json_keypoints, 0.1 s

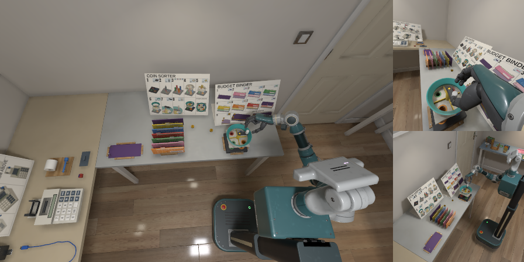R 492 42 204, -26 50 -83, 59 76 28, 36, tips 15 21 124, 23 72 125, 6 72 125, -10 40 66, -22 39 60. Base. Camera -12 359 1151, 45 0 -89, 1 -100 1
{"arm": {"points": [523.8, -18.5, 302.7, 476.0, 20.4, 196.0, 508.9, 62.9, 211.3], "thumb": [14.8, 21.4, 123.9], "index": [23.3, 72.5, 125.2], "middle": [6.4, 72.1, 125.1], "ring": [-10.0, 39.9, 65.9], "little": [-21.7, 39.4, 59.5]}, "base": [0.0, 0.0, 0.000]}

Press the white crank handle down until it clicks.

{"arm": {"points": [520.7, -10.0, 310.6, 479.5, 19.1, 198.1, 505.9, 65.8, 214.5], "thumb": [14.9, 21.6, 123.9], "index": [23.2, 73.0, 125.2], "ring": [-10.0, 39.7, 65.6], "little": [-21.5, 39.2, 58.9]}, "base": [-0.1, 0.1, 0.000]}
